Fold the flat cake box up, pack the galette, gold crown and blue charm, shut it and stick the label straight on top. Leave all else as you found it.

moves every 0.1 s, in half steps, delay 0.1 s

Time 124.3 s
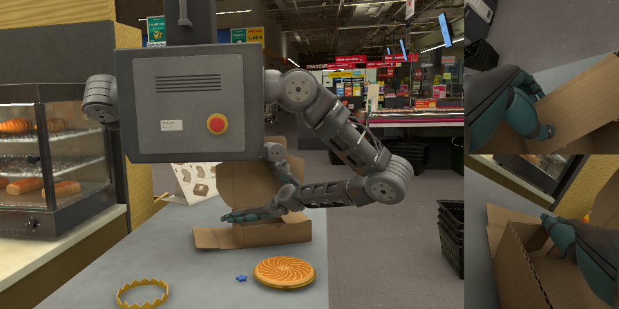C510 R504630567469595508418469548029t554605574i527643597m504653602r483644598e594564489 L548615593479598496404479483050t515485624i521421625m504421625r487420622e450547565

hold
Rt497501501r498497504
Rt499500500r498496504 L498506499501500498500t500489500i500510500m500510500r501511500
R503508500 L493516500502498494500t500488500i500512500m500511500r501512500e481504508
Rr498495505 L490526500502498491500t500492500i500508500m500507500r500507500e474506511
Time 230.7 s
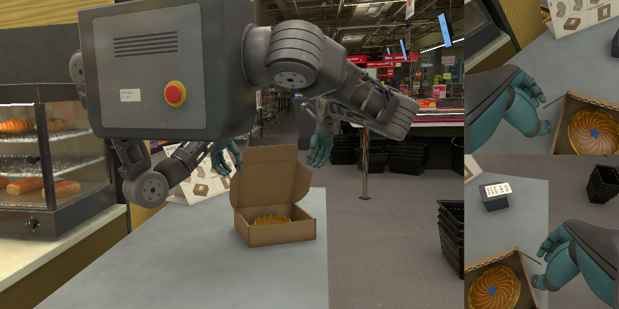C510 R564569584457590491547531583033t515523624i521571626m504571626r488572622e589522477 L496569569541591506575471441033t515478624i521429625m504429625r488428621e436567500

L498502499
L500500500500500500500
hold
R499502502 L500504503
R494514508500498500500 L500516510e486502512
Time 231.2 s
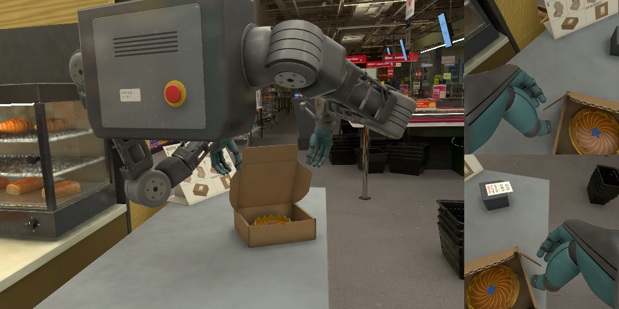C510 R564569585458590490547531583033t515523624i521571626m504571626r488572622e588521479 L496569569540592505574471440033t515478624i521429625m504429625r488428621e438566499

R490528517 L500528517e474504525
R486532522501496498500 L501532523e469504532
R487532520 L501532523e471502533
R490532520501498498500 L501532523e471500533
R488530519501498498500 L499530522e473498530
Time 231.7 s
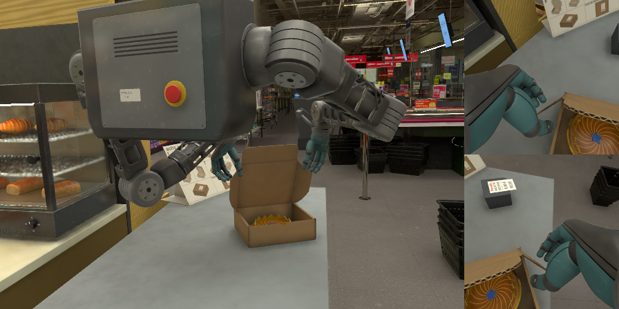C510 R561576589459590489545530584033t515523624i521571626m504571626r488572622e585523483 L496576574540592505575471440033t515478624i521429625m504429625r488428621e432567506

R494518511 L500516513e484498518
R498506503 L500506503
hold
hold
R500500500
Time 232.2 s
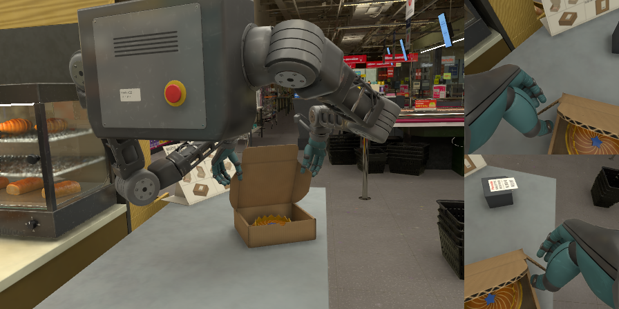C510 R560579591460591489544530584033t515523624i521571626m504571626r488572622e582524485 L496580576540592505574471440033t515478624i521429625m504429625r488428621e428567510

Ri500497499m500498499r500498500 Lt500499500m500501500r500501500
R502502501t500504500i500494499m500494499r500495500 Lt500495500i500504500m500505500r500505500
R499504502i500494500r500494500 L500504503
R498504503t500504500m500495500r500494500 L500506503i500504500m500505500r500505500
R498506503t500504500i500496500m500496500r500494500 L500506503t500496500i500504500m500505500r500505500
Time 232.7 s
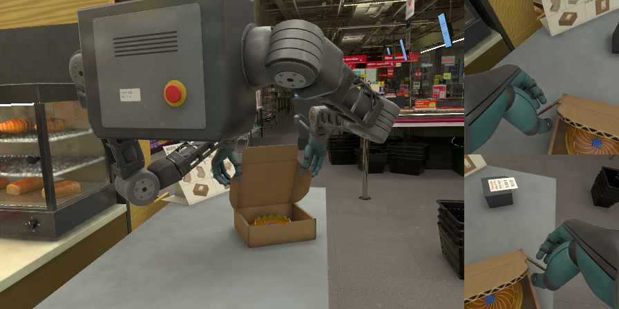C510 R560580591459591489545530584024t515526624i521565625m504566625r488567622e582524485 L496580576540592505574471440025t515473624i521432625m504433625r488433621e428567510

R498506503i500495500m500496500r500494500 L499506504i500504500m500505500r500505500
R498506503t500504500i500495500m500495500r500494500 L499506504t500496500i500504500m500505500r500505500
R499506504t500504500i500495500m500496500r500494500 L499506504t500496500i500505500m500505500r500505500
R499506504t500504500i500494500m500496500r500494500 L500506503i500505500m500505500r500505500
R498506503t500504500i500494500m500495500r500494500 L500506503t500496500i500505500m500505500r500505500
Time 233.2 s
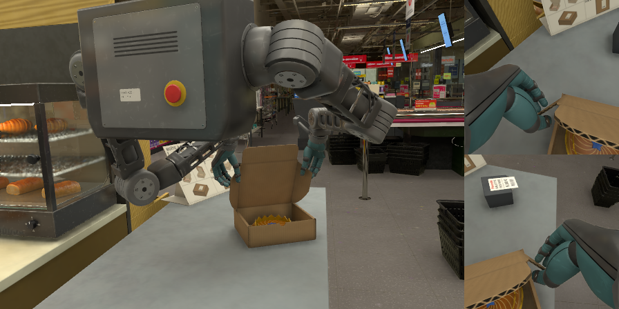C510 R560581592459591489545530584013t515531624i521559626m504560625r488558622e581525486 L496582577540592505575471440014t515469624i521439625m504441625r488440622e428567510

R499506502t500499500i500499500r500494500 L500506503t500501500i500505500m500500499r500505500
R497508500i500501499m500495500 L499506504i500505500m500499500r500505500
R496510502t501504499i500496499m501500500r500498499 L499508504t500493498i500503499m500503499r500504500
R497510498499508504500t502518495i500490497m501498499r500498499 L503508500504490495500t502479493i500508496m500506498
R498510489500520513500t503529490i499484495m501496497r501496498 L506510492507478490500t503469488i499514493m500510496e498506483
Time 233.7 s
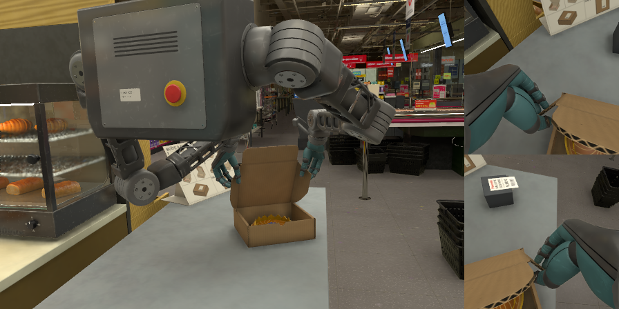C510 R559583593459591490545530584012t515529625i521557626m504556625r487551622e580525487 L496583578540592506575471440011t515469624i521443626m504443625r488447622e428567510

R500514480502528517500t504533486i498481492m500492496 L509512484511470486500t504469487i499516493m501510495r500501500e491506486
R497518478503530520500t503530487i498480491m500491495r501495498 L509514482512468484500t503473489m501511495r501505498e492506481
R498518476502530521500t502528489 L509516482510468483500t502476490i500516493m501512495r501506497e492506477
R500522473499530522500t501526490m501491495 L509518477510468480500t500477491e490504480
R500526470499530524500m501491496 L511522476510470480500e489506477
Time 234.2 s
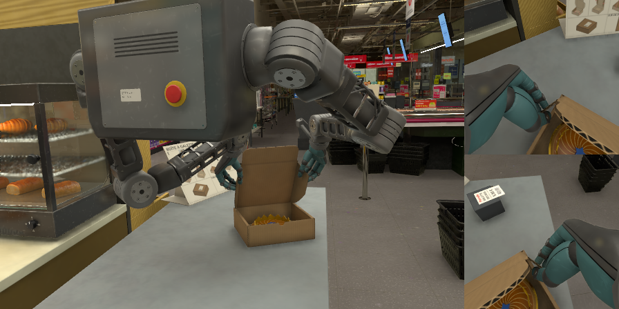C510 R558583591447584508561532573006t518535623i520555626m504556624r488551621e583530479 L499584577545585528586468460005t518463622i521444625m504443625r488447621e428568506

R495530469499530529500 L511526476511472478500r501504498e495508466
R492534467499528532500t498527489i499483492m500492497r501493497 L515530474513472475500t500473489i498513494m501509496r500502499e493508465
R487540463501528533500t500529488r501495498 L520534470517472473500e485506476
R484544461501528536500 L521540471517474473500r501503499e485506476
R478548459500526537500 L523542472519474472500e488506476
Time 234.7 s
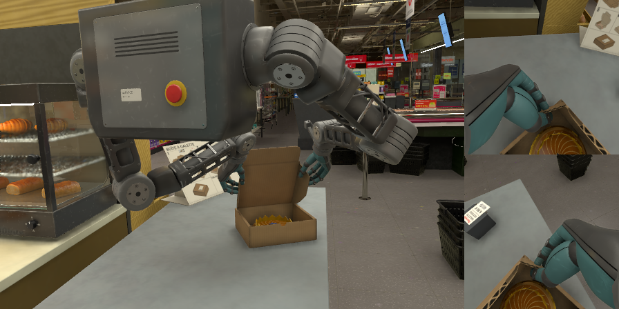C510 R560584588438572531573539556007t520534623i519552624m503559625r487561624e585536468 L500585574544572554590460481006t520464623i520447623m505439625r486439622e427568501

R475554457501524538500i500485493r501490496 L527548467519476472500e491506476
R472560454503520537500 L528552466519480474500r501507497e490504480
R470570450507512535500r501488496 L526558465523490479500e491506468
R468584446511498528500r501489496 L525562463527500487500e496506438
R471594441517488520500e495526454 L522570457526512499500e501504421
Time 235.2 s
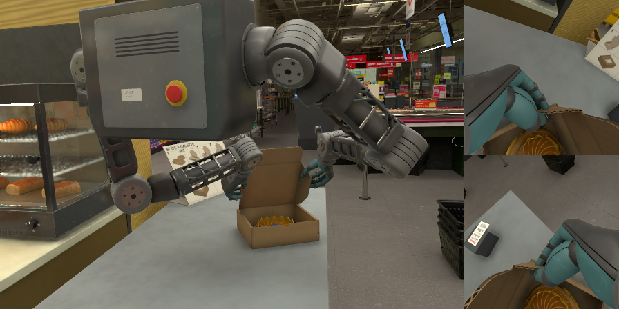C510 R561585586433554551574543552008t520533623i517551624m504560626r488564623e585542456 L502590572539553576588454487005t518461622i521446623m506436626r488443620e426569494

R474600438518484513500r500491497e494518461 L519572452522520507500e498500429
R472594444510486510500 L514560461514520508500e494498451
hold
R465568459490490510500 L510532483498508496500
L508526489
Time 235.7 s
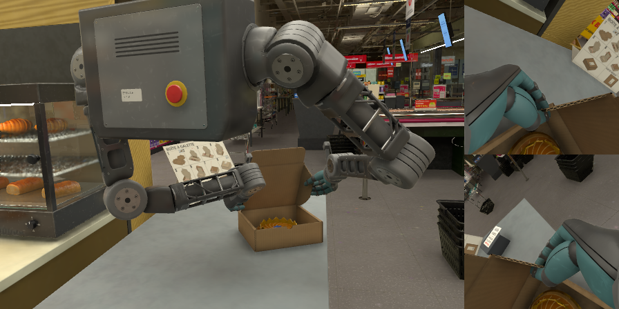C510 R563591582431545556571533562005t521536623i518551624m504559626r488561622e585544450 L504596567541545579589463475004t518460622i521445624m506437627r488444620e426569483

hold
R462562464486492509500
R467554468488492509500 L508524489
R472546474490492507500 L507520490497504498500
R478536479492494507500 L505516494e498502513
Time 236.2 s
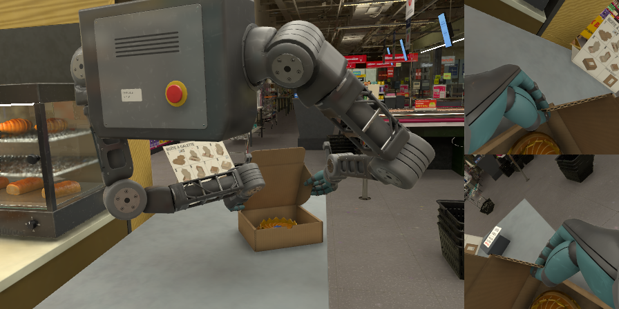C510 R563591582431546556572533562005t521536623i518551624m504559626r488561622e585544450 L504596567541545579590463475004t518460622i521445624m506437627r488444620e426569483

R485526484496496505500 L504512495498502496500e495502516
R491516488496496505500 L501508496500502497500e494502515
R496506495498496503500 L502504497e495500514
R498502499500492497500 L500502500498508503500e486502522
R499498502502482487500 L498498503493518512500
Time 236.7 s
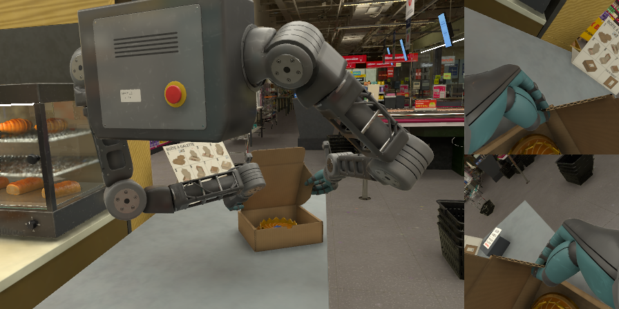C510 R563590583432547556572530563003t519536623i517551624m503558626r487561622e585544451 L503595567540547579590465475003t517460622i520446623m505437627r488444620e425570487

R498496506503476480500 L498496506490524517500e472502524
R497494508501474478500 L498494509490526517500
R498494509500472480500 L496494509490528517500
R501498508500470483500t502525489i503484493m501492496 L494496508491528516500
R503500510498468486500 L494496508492530514500
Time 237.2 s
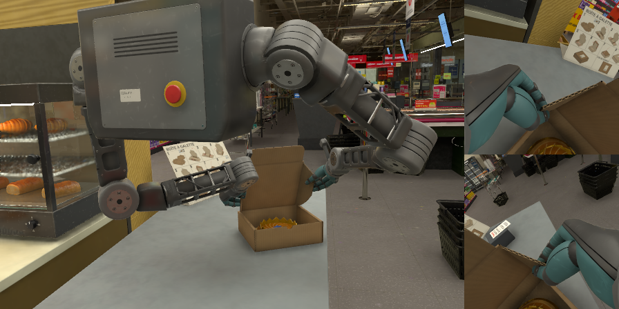C510 R564589585431560542560514578001t518538623i517552624m503556625r488557621e590535458 L501594568546560565588479458001t516460622i520446624m505441626r488444620e419570492

R506500509496466489500 L492496507493532512500t503478489m500510495
R504502511495464494500 L490498507494532511500
R504504508494462495500 L488498506494534508500
R500504503494470498500 L490500503496526505500e455496521
R496506499494484501500t502525489i503482492r500499500 L497500500497514500500
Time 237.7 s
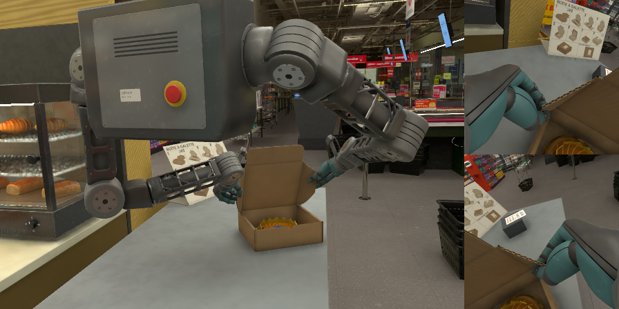C510 R566587587427566521537511592002t518538623i517552624m504557625r488557621e589533467 L498593569554567551576486437001t517460622i520446624m505442626r488444620e408570497

R495508494
hold
L504504498
R494508495495496504500t502519492i501486494m500494497 Lt502483493i500511496m500507498
R494508495496494502500t500507498i500495498m500498499r500499500 L503504500498506499500t501494498i500504499m500502499
R494508495497492500500t500499500i499501500m500501500r500501500 L500504500499508502500t500501500i500499500m500499500r500499500
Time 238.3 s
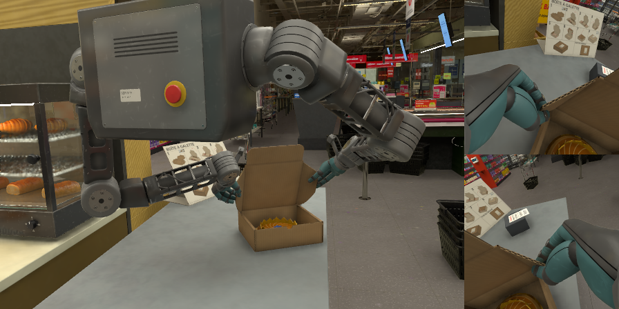C510 R566588587428566520535511593002t520538623i520553625m504557625r488557621e588533467 L498593569554568549576486436002t517460622i520445624m505441626r488444620e406569498

R494506495497490500500t499497500i499503500m500503500r500504500 L499504502500508503500t500503500i500497500m500496500r500496500
R494506498500492500500t499496500i499505500m500505500 L499502502500508503500t500504500i500495500m500494500r500494500
R496504499500492500500t497487500i500513500m500509499r500510500 L498500503499508504500t499512501i500486501m500489500r500490501
R497502500501492498500t496485501i501516500m500510500r500510500 L495500504499508504500t499514502i501485502r500490501
R502498501502494497500t496489501i502516500 L496500502500508503500t499510502i501491502r500492501
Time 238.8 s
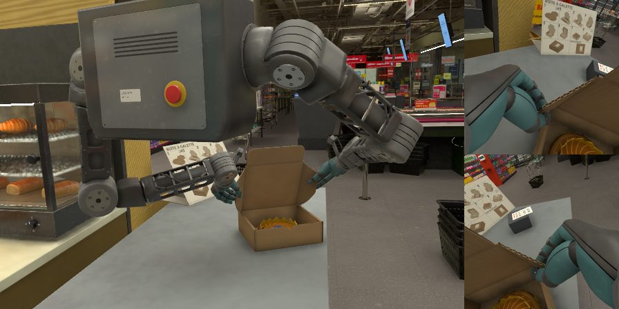C510 R565589586427567516530510595014t519532623i519559625m504563625r488562621e587534468 L498593569555569546572489431014t516466622i520439624m505435626r488438620e404569499

R502498501501496496500t498498501i502506501 L499498502499506504500i501497501m499499500
R497492500491500488500i501500500e516470509 L503486502487500508500r500498501
R494482501481504478500e526450515 L508474503474496508500e534500528
R496474502476506472500i500498500 L512468504468494509500e541496545
R492478501473506473500 L511468506467494511500e552496541
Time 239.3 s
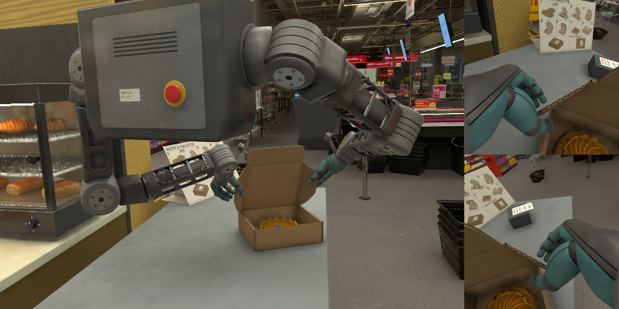C510 R565587586434574511529513595032t515523624i521571625m504570625r488570621e590528470 L498591569552576538571486431031t515476624i521430626m504430626r488430622e407569502

R491480498473506473500 L509470504464494511500e561496528
R493480500473506473500 L510470503464494511500e567494524
R492480501473506473500 L509470504466494509500e565490526
R492480501476506475500 L509472504468494509500
R496488499485502484500 L506482502480498507500
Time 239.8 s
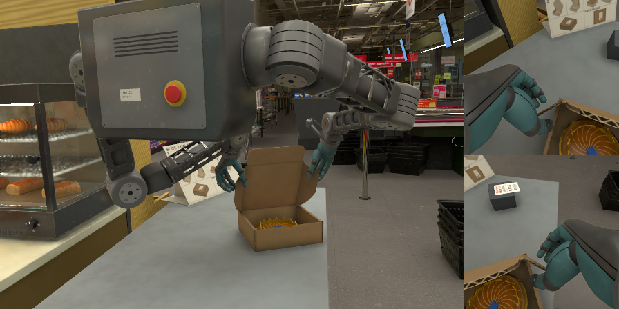C510 R564581586457590492541528587031t516524624i521570625m504570625r488570621e590515481 L500582570542590513577472442031t515476624i521430626m504430626r488430622e425567512

R498496499495500494500
hold
R498502499
hold
hold
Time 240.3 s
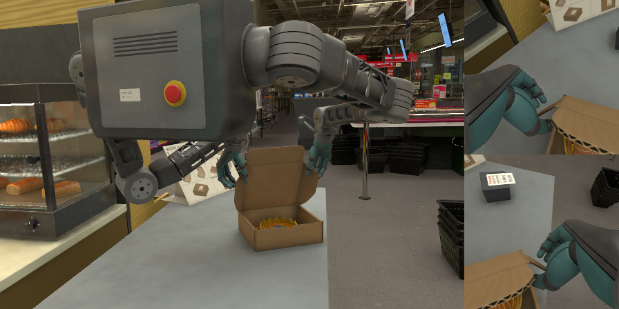C510 R564580585461591488543529585031t516524624i521570625m504570625r488570621e590514482 L500581569539592507578471444031t515476624i521430626m504430626r488430622e427566513

hold
R498502499
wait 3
R499502502t499505500i500495500m500495500r500496500 L500502500t500495500i500506500m500506500r500505500
R499504502 L500504500500498497500
R499506502i500495500m500495500r500496500 L500506500t500495500i500506500m500506500r500505500
R500506503500498500500t500504500i500495500m500495500r500495500 L502506501t500495500i500506500m500506500r500505500
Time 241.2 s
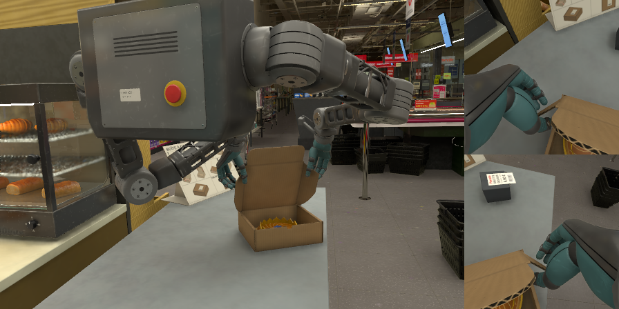C510 R564581585461591488543530585022t515528624i521565625m504565625r488566621e589514482 L501581569541591507578470445021t515472624i521436626m504436626r488434622e427566512

R500504503t500504500i500495500m500495500 L502506501i500506500m500506500r500505500
R499504502t500504500i500494500m500495500r500496500 L500504503501498498500t499496500i500506500m500506500r500505500
R499504502t500502500i500494500m500495500r500495500 L500504500i500506500m500501500r500505500
R500506500t500499500i500494500m500495500 L500506500t499500500r500505500
R499506502499498502500t501506499i500497499m500499500r500493500 Lt501487496i499506497m500504498r500508500
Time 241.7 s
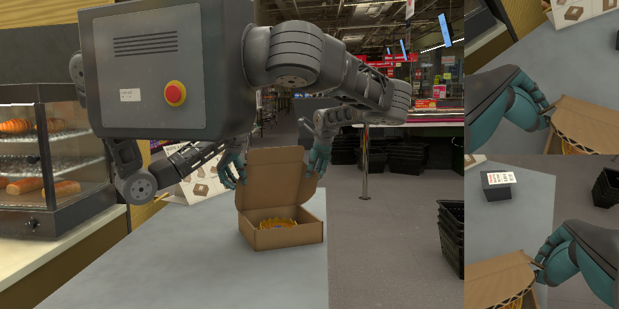C510 R564582586461591488543529586014t515530625i521558626m504559626r488560621e589515482 L501582570541591508578470445014t515470625i521442626m504441626r488442622e427566512

R499506502499500502500t502520494i500493497m500497498 L499508502500496497500t503475491i499512495m501508497
R496504502494514505500t504532487i499488494m501496497 L500506503499488492500t504467486i499517492m501510496
R496504499487528510500t503532486i499485493m501493496 L500504503495478486500t503471488m501510496r500506497
R494504495486534515500t502526489i499484493m501491496r501495498 L499504502494472485500t501474489m500510495r501506497
R493506492486534515500t501522491r501494497 L497506500493472482500t500476490i498517492m500511495r501506497e504502491
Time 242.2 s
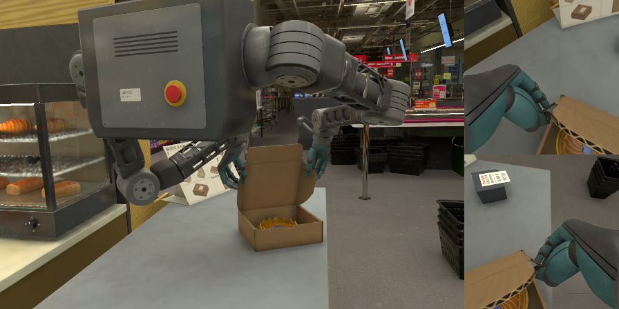C510 R562582587456589490551534579005t517538622i520558625m504559625r488556622e588515483 L502582571544589513582465455006t518463622i522443625m504442625r487446622e429566510

R491508488488536516500i500483493 L497508498497472480500e490504497
R485508486488536519500t500522491 L492508497499470482500e490504490
R485508484488536519500 L492508497500470480500e490506487
R485506484491536518500 L494506498501472478500e486506489
R485506484491536518500 L494506498501472478500
